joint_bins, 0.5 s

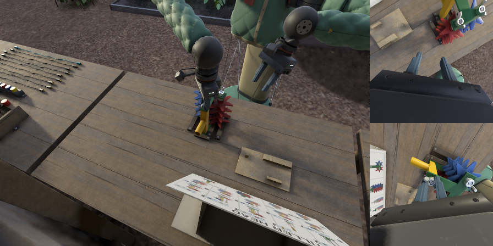R joints 105 3 -105 77 -73 80 -77, 802 229 180, 0 0 -100, -53 -85 0, 19. L joints 98 75 -88 132 85 -77 37, 622 334 223, 35 -14 -93, -36 -93 1, 47. Torso joints 592. Camera 1178 544 698, -40 -47 -79, -71 70 -6

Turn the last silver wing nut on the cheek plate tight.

128 128 128 128 129 127 138 0 128 128 128 128 128 128 128 108 128
